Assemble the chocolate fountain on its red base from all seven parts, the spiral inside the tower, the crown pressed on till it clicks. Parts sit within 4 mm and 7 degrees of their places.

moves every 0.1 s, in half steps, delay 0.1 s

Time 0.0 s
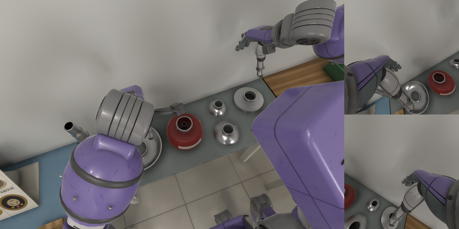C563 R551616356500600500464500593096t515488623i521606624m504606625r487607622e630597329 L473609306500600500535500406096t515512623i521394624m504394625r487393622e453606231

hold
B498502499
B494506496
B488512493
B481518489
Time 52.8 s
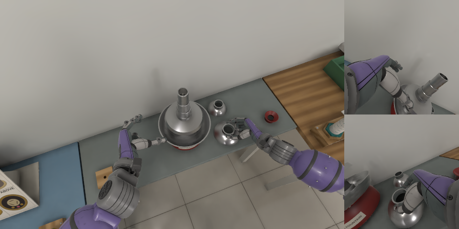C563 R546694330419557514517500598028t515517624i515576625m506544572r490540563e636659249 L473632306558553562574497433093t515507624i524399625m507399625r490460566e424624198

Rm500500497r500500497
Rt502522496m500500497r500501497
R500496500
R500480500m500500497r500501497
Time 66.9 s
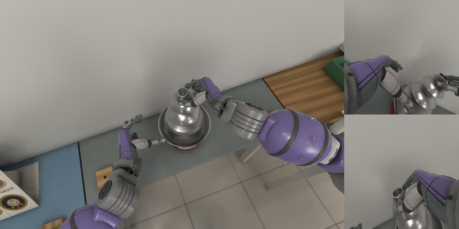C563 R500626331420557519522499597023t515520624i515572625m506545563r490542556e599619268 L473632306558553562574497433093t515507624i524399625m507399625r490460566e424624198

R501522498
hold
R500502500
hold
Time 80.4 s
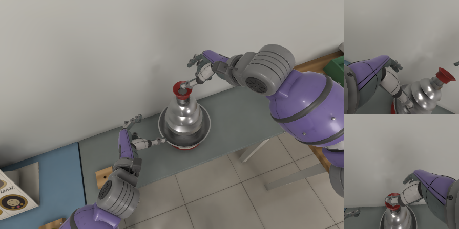C563 R506607331443582498496500600037t557533620i518614619m505555608r490540586e587601264 L473632306558553562574497433093t515507624i524399625m507399625r490460566e424624198

Rt491559460m500581482r494596500
Rt481533478i503507493
Rt489512492i502506494m501509491
Rt493505497r500505494
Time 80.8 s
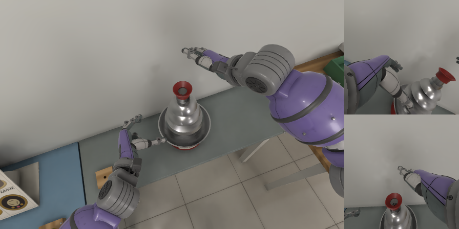C563 R506607331443582498496500600029t560601575i526640601m504651603r483641601e587601264 L473632306558553562574497433093t515507624i524399625m507399625r490460566e424624199

R499504502503498499500t496502500
R497514503508494497500
R493524501513490495500i500500499r500501499
R492526498521484492500t501500500
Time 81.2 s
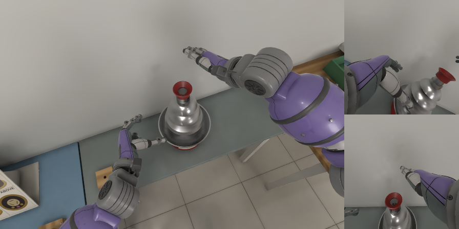C563 R505609332444583500493496600029t556604575i527644597m505653602r483644598e587602264 L473632306558553562574497433093t515507624i524399625m507399625r490460566e424624199

R493526497527482490500
R493524497527480488500
R493526497527480488500t499500500
R491526496527480488500t498501500
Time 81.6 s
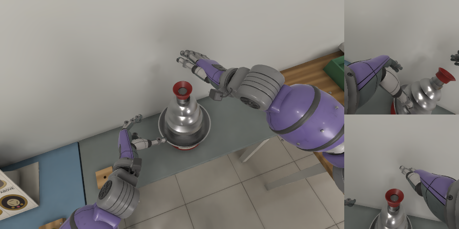C563 R504615332451587509478478595030t558603574i527643596m505653602r482645597e592606266 L473632306558553562574497433093t515507624i524399625m507399625r490460566e424624198

R492524494529478489500
R490526493529478489500t499500500
R493526492527480488500e522510501
R491526491527480488500
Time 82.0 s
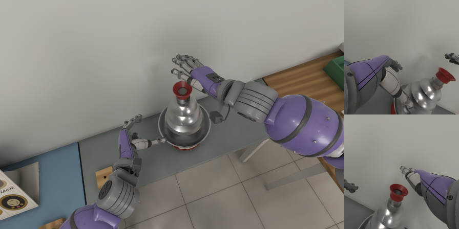C563 R502620331456588520461461584029t556604574i527644596m505653602r482645597e596610267 L473632306558553562574497433093t515507624i524399625m507399625r490460566e424624198

R491524491527480488500
R492526490527480490500i500500501
R493520490524482491500t499501500
R495518491519486493500
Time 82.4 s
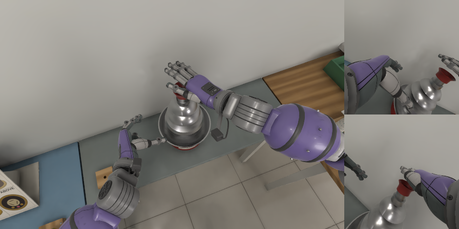C563 R500626329459586532446449568030t556603574i527644596m505653602r482645597e600612267 L473632306558553562574497433093t515507624i524399625m507399625r490460566e424624198

R495518491514490493500
R494516493509492495500i500500499
R497510497505496498500t501500500
Ri500500499
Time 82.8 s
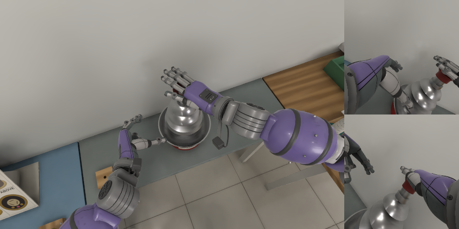C563 R499629328461584537439446558029t556604574i527643597m505653602r482645597e602614267 L473632306558553562574497433093t515507624i524399625m507399625r490460566e424624198

Rt499500500
R500500500
hold
R500506500
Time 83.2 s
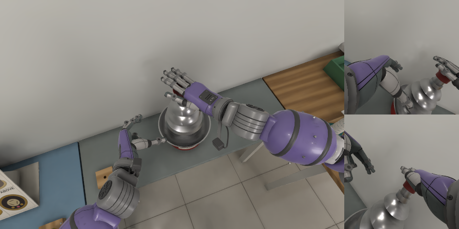C563 R499629328461584538439445558029t555604574i527643596m505653602r482645597e602615268 L473632306558553562574497433093t515507624i524399625m507399625r490460566e424624198

R500516500t501500500
R500524500
R500526500
R499524502
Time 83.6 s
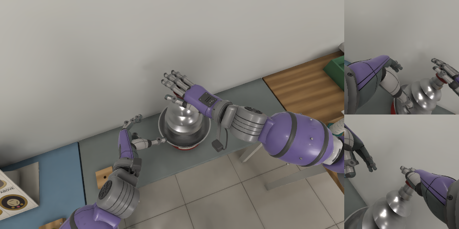C563 R499633328461584538439445558029t556604574i527643596m505653602r482645597e602617268 L473632306558553562574497433093t515507624i524399625m507399625r490460566e424624198

R499524502i500499501
R498530504
R499538506r500499501
R499546506
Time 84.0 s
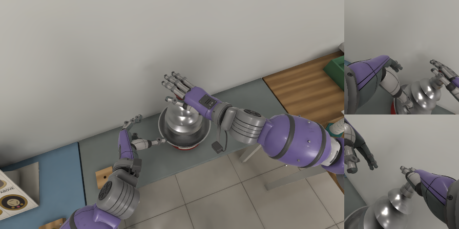C563 R499634328460583539440444557030t556604574i527644595m505653601r482646596e603619268 L473632306558553562574497433093t515507624i524399625m507399625r490460566e424624198

R497552507i499499502m499499502
R496556509i499497505r500498503
Ri500497505
Ri500497504
R498558508i500496505r500497504
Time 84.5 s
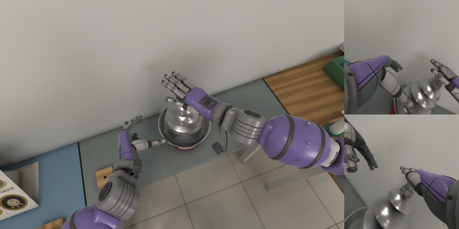C563 R499634328459582539440443556032t556604574i527648592m504654601r482646596e603620268 L473632306558553562574497433093t515507624i524399625m507399625r490460566e424624198

hold
R498548508i500494507m500498502
R498532510i500494508
R498510510i500494508
R498488508
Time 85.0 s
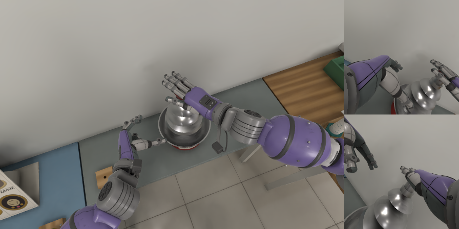C563 R499634328459583539440444557030t556604574i527645595m504653602r482646596e602619268 L473632306558553562574497433093t515507624i524399625m507399625r490460566e424624198

R503466503i500495506m500501500
R508444497497500501500i500496504m500501499r500500499
R526432486496498505500i500502498r500501498
R558436474493496510500i500504495r500502498
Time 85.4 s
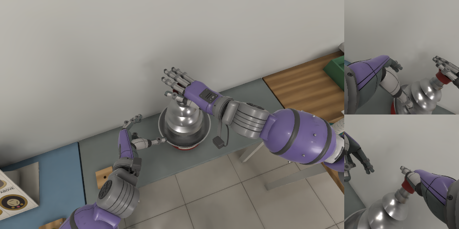C563 R500627328460584537440445558027t556604574i527639602m504653603r482643600e602614267 L473632306558553562574497433093t515507624i524399625m507399625r490460566e424624199

R579446468490494513500i500504495
R588452463489494515500i500504496
R579462464490494513500i500503496
R565470469491494509500
